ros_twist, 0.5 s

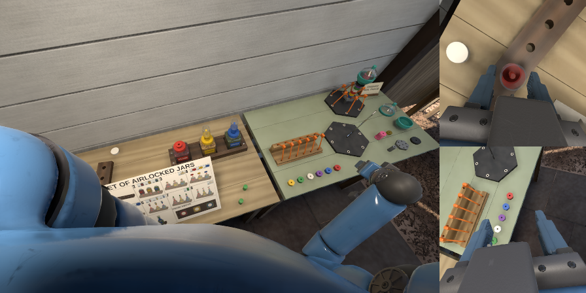R 447 -428 317, 58 -34 -74, -52 -86 -1, 68. L 147 618 88, 26 34 -90, 80 -61 0, 50. Base. Camera 96 16 887, 49 12 -86, 24 -97 0

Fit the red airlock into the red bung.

right_twist: {linear: {x: 0.000, y: 0.000, z: 0.000}, angular: {x: 0.00, y: 0.00, z: 0.00}}
right_gripper: {position: 0.068}
left_twist: {linear: {x: 0.000, y: 0.000, z: -0.003}, angular: {x: 0.00, y: 0.00, z: 0.00}}
left_gripper: {position: 0.026}
cmd_vel: {linear: {x: 0.000, y: 0.000}, angular: {z: 0.000}}
